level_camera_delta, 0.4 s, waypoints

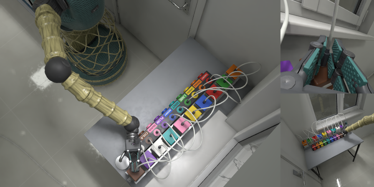R -61 1444 82, 9 -3 -100, -100 0 -9, 14. Base. Camera 1630, -2 95 32, 100 2 0

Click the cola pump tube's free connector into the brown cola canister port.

R500504500502499501486 B500500500
